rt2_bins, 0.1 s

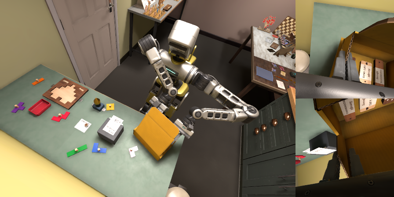R 432 66 148, 77 -15 -62, 22 97 5, 20. L 469 258 143, 78 -9 -62, -8 -100 5, 2. Base. Camera 799 219 875, -53 -26 -81, -59 80 12

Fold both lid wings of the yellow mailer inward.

0 119 129 135 134 131 128 196 128 128 128 128 128 128 255 128 128 128
